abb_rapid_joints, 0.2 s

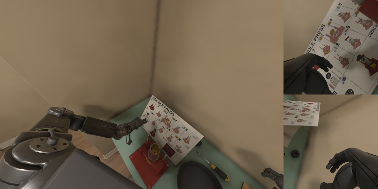R joints -44 35 44 131 72 -50 -50, 350 -406 311, 42 -18 -89, 77 59 25, 29, tips 13 18 104, 20 60 105, 5 60 105, -8 34 56, -18 33 50. L joints 34 59 -90 109 -46 -37 91, 441 181 147, 50 -2 -87, -71 57 -42, 69, tips 13 2 105, 20 -80 106, 5 -80 105, -8 -34 55, -18 -33 50. Torso joints 927. Base. Camera 126 33 801, 65 29 -70, 41 -91 0
T_ROB_R: MoveAbsJ [-43.6,35.1,43.7,131.1,71.8,-50.2,-50.4], vmax, fine, tool0;
T_ROB_R: g_MoveTo 29.1;
T_ROB_R: Set_thumb [12.9,18.3,104.1];
T_ROB_R: Set_index [19.8,59.7,105.1];
T_ROB_R: Set_middle [5.3,60.3,105.4];
T_ROB_R: Set_ring [-8.2,33.7,55.7];
T_ROB_R: Set_little [-17.9,33.0,50.3];
T_ROB_L: MoveAbsJ [34.2,58.6,-90.1,109.4,-46.4,-37.0,91.1], vmax, fine, tool0;
T_ROB_L: g_MoveTo 69.4;
T_ROB_L: Set_thumb [13.0,1.7,104.6];
T_ROB_L: Set_index [20.2,-80.3,105.6];
T_ROB_L: Set_middle [4.8,-80.2,105.3];
T_ROB_L: Set_ring [-7.9,-34.2,55.3];
T_ROB_L: Set_little [-18.1,-33.2,49.7];
Set_torso [926.8];
Set_base [0.0,0.0,0.0];

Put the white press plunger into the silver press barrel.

T_ROB_R: MoveAbsJ [-49.3,28.3,52.0,128.5,73.1,-48.9,-53.9], vmax, fine, tool0;
T_ROB_R: g_MoveTo 29.3;
T_ROB_R: Set_thumb [13.0,18.2,104.1];
T_ROB_R: Set_index [20.6,60.2,105.3];
T_ROB_R: Set_middle [5.3,60.6,105.0];
T_ROB_R: Set_ring [-8.9,33.8,55.2];
T_ROB_R: Set_little [-17.7,32.3,49.8];
T_ROB_L: MoveAbsJ [34.2,58.5,-90.1,109.3,-46.5,-37.0,91.1], vmax, fine, tool0;
T_ROB_L: g_MoveTo 69.5;
T_ROB_L: Set_thumb [13.1,1.6,104.6];
T_ROB_L: Set_index [20.2,-80.2,105.6];
T_ROB_L: Set_middle [4.8,-80.9,105.3];
T_ROB_L: Set_ring [-7.9,-34.3,55.3];
T_ROB_L: Set_little [-17.9,-33.2,49.0];
Set_base [-0.1,-0.2,0.0];
